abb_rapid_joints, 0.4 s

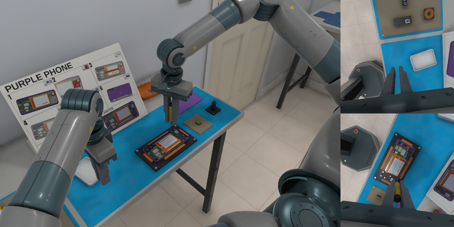R joints 120 5 -116 94 -59 68 148, 559 59 930, 0 0 -100, 95 31 0, 14. L joints 101 64 -87 116 -80 99 -39, 514 372 939, 0 0 -100, 100 -2 0, 13. Torso joints 580. Base. Camera 83 537 1545, 53 -53 -66, -70 -71 0
T_ROB_R: MoveAbsJ [120.2,4.8,-115.7,93.7,-59.4,68.2,147.8], vmax, fine, tool0;
T_ROB_R: g_MoveTo 14.1;
T_ROB_L: MoveAbsJ [101.4,64.4,-87.3,115.5,-80.1,99.5,-39.2], vmax, fine, tool0;
T_ROB_L: g_MoveTo 12.7;
Set_torso [580.4];
Set_base [0.0,0.0,0.0];

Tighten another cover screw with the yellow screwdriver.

T_ROB_R: MoveAbsJ [113.7,7.4,-106.7,93.9,-67.0,76.1,91.6], vmax, fine, tool0;
T_ROB_R: g_MoveTo 0.1;
T_ROB_L: MoveAbsJ [101.4,64.4,-87.3,115.6,-80.2,99.4,-39.2], vmax, fine, tool0;
Set_base [0.0,-0.1,0.0];
